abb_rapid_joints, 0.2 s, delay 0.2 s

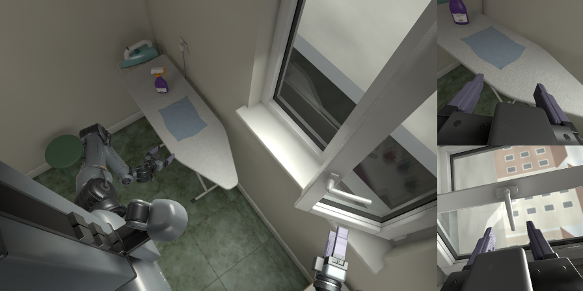R joints 35 67 -2 120 -39 -4 0, 567 -281 1669, 82 57 0, 0 0 100, 59. L joints 35 68 -122 95 64 -48 89, 349 525 1049, 75 43 -50, 50 -87 0, 94. Torso joints 740. Base. Camera 225 -217 2518, 24 37 -90, 82 -57 -2
T_ROB_R: MoveAbsJ [34.9,66.8,-2.1,120.5,-39.3,-3.7,0.0], vmax, fine, tool0;
T_ROB_R: g_MoveTo 59.0;
T_ROB_L: MoveAbsJ [35.4,68.3,-121.6,95.4,63.8,-48.0,88.5], vmax, fine, tool0;
T_ROB_L: g_MoveTo 93.5;
Set_torso [740.4];
Set_base [0.0,0.0,0.0];

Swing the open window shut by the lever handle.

T_ROB_R: MoveAbsJ [34.9,66.8,-2.1,120.5,-39.3,-3.8,0.0], vmax, fine, tool0;
T_ROB_L: MoveAbsJ [35.4,68.3,-121.6,95.4,63.8,-47.9,88.5], vmax, fine, tool0;
Set_base [4.5,-33.7,0.0];
